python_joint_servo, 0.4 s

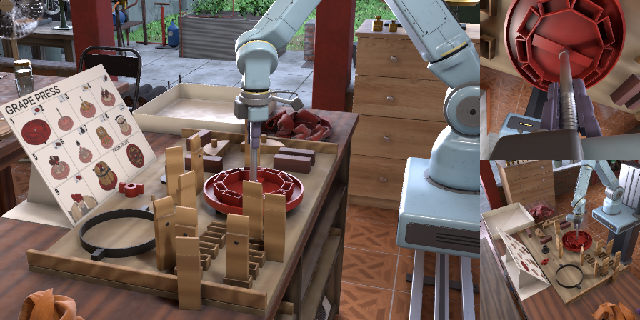R joints 3 32 26 113 -32 46 -13, 506 128 171, 1 1 -100, 59 -81 0, 15. Torso joints 583. Base. Camera 167 1302 621, 28 -88 -37, -95 -30 0
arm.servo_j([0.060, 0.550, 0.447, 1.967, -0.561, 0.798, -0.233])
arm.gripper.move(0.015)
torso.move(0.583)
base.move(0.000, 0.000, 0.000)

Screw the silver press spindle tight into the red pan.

arm.servo_j([-0.122, 0.531, 0.197, 1.945, -0.354, 0.780, 0.511])
arm.gripper.move(0.000)
